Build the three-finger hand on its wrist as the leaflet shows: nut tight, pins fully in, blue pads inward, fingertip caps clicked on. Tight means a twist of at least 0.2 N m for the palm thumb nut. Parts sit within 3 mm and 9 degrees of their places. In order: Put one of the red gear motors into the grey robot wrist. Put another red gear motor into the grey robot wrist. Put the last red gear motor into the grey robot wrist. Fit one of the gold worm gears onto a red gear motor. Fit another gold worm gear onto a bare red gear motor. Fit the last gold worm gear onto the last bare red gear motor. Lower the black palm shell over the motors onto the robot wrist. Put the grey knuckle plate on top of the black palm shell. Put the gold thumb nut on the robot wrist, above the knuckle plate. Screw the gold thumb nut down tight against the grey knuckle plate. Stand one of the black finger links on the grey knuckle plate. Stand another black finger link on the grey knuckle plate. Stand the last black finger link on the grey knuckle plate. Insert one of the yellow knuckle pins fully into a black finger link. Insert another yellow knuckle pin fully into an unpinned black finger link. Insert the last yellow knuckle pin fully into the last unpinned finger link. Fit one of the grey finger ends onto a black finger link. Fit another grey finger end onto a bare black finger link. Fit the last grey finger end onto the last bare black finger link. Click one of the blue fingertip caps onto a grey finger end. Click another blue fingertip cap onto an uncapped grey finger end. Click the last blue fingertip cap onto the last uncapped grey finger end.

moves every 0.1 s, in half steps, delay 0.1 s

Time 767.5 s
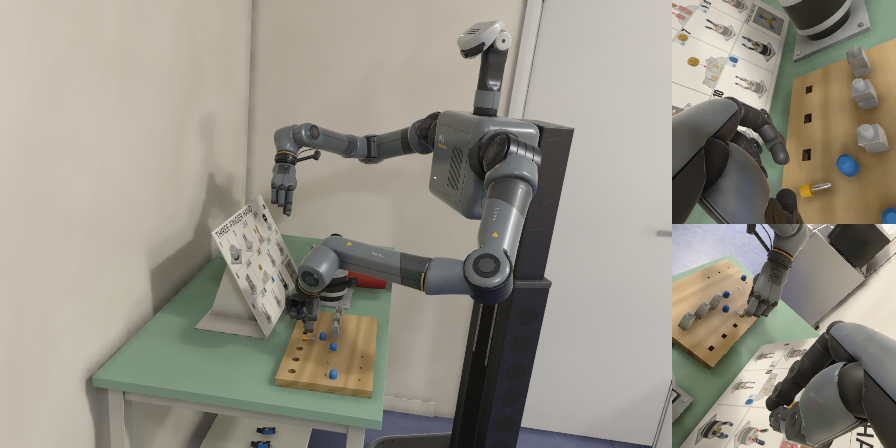C517 R476602626500600500494500400000t514538623i524549624m506544569r487541561e541566709 L496653547499600499538499408012t518473608i526434609m506456575r487460566e587593499

Rt500457502i504548501m500500504r500499504
Rt501455497i504543496m500500505r500499505
Rt502469495i502526495m500500504
Rt502485496i501513496r500500502
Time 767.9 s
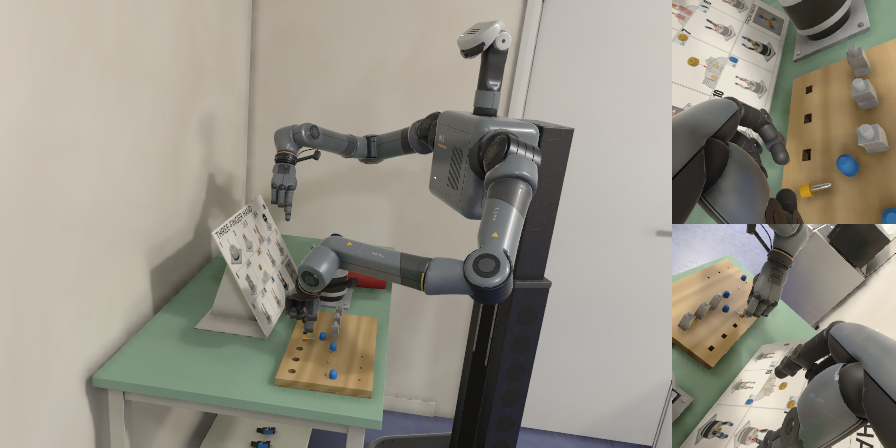C517 R476602626500600500494500400060t515495624i528599626m506543573r487540565e541566709 L496653547499600499538499408012t518473608i526434609m506456575r487460566e587593499

Rt501495499
Ri500502499
hold
R501502496t501504502i499491502 L500498496
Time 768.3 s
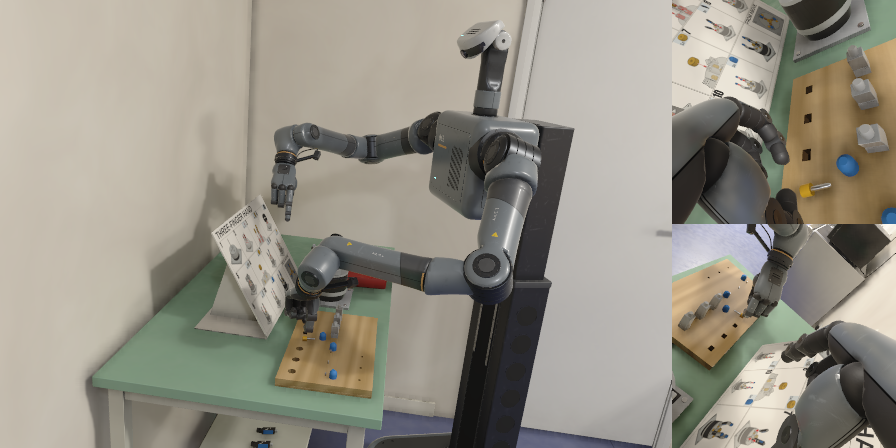C517 R476602626500600500494500400072t516486621i529606623m506543575r487540566e541566709 L496653547499600499538499408012t518473608i526434609m506456575r487460566e587593499

R503506486499500497500t501510502i499485502 L501494487
R507516471500502496500t501512502i499484498 L502488473
R512528453502504494500t500513501i499488494 L505478455
R518536434503504493500i499489487 L506470436
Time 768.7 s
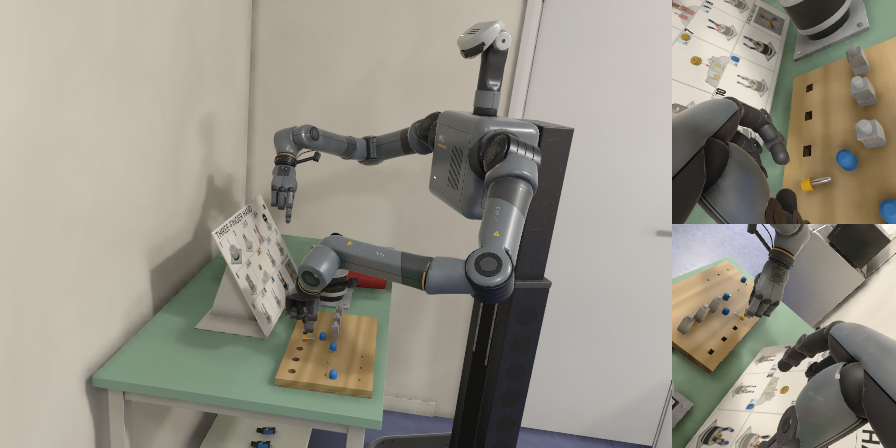C517 R478605622502600500493500400054t517496624i527589623m506543575r487540566e539569706 L497651543499600499538499408012t518473608i526434609m506456575r487460566e589591496

R522544418503504488500i499489487 L506462421
R523550410501506487500t500502496i499489491 L506458410
R522552408501506487500t500507491i499490496 L507456406
R523552410503506488500t500512484 L507456406501500498500
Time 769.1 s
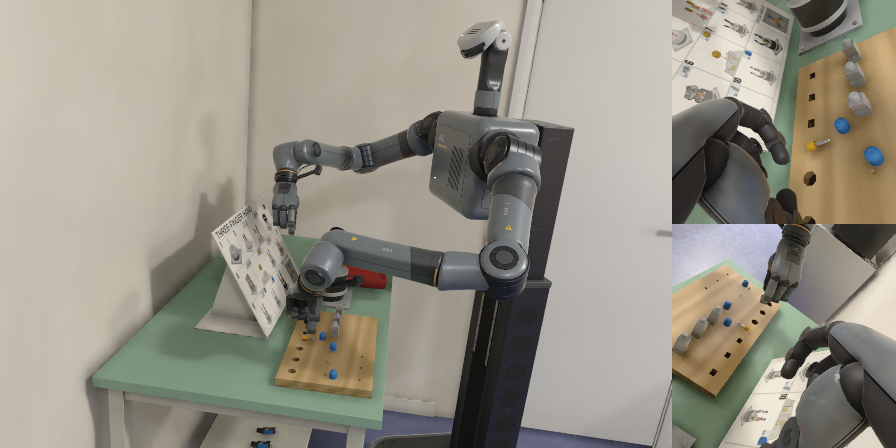C517 R482615604511599502490503401038t517504623i526575609m506543575r487540566e533576694 L498643525499600499539500408012t518473608i526434609m506456575r487460566e593584489

R523552410502504490500t500510487i499495500 L509456409
R524552408500504489500t500509492i499495500 L507456408
R524552408500506489500t500509497 L507456406
R523552410503506488500t500508499 L508458410
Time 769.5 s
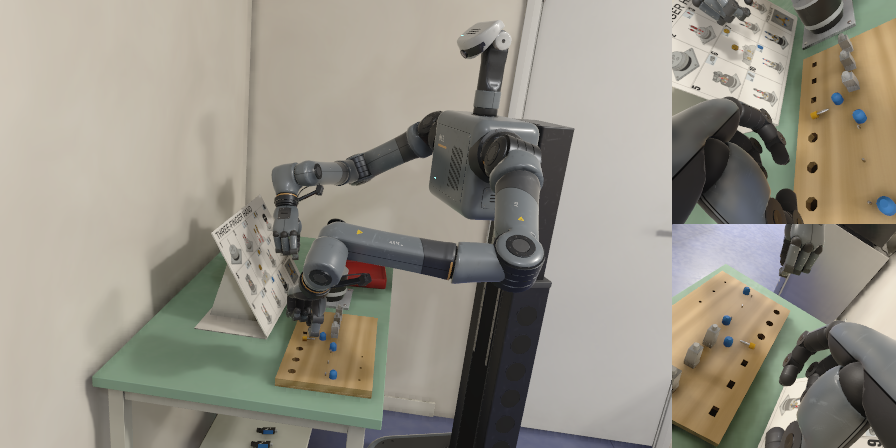C517 R488626584521598503487505401021t517518608i526567609m506543575r487540566e529582679 L500633505499600500538500408012t518473608i526434609m506456575r487460566e595577485

R521552409501506487500t500503500 L507464423
R521552409500506489500t500502500 L505470439
R523552410500506489500t500502500 L504478458
R521552416500506489500t500501500 L501488477
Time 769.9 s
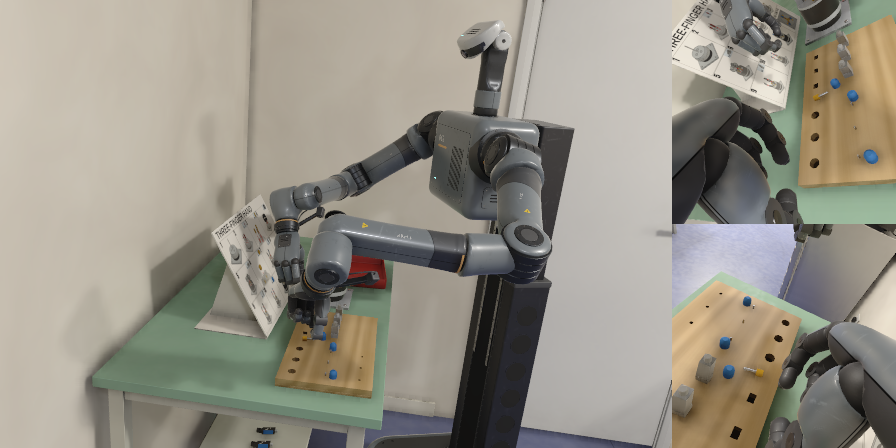C517 R493637565530595503484509402014t517524608i526565609m506543575r487540566e527586661 L502626490499600500539500408012t518473608i526434609m506456575r487460566e595573483

R518554428499506491500t501502499i500497499m500500499r500500499
R514552443499504493500t500501500i500499500m500501500r500500501 L501498498
R510548463t500503499i500498499m500500499r500500499
R506538481498502499500t500501500i500502500m500500501r500500501
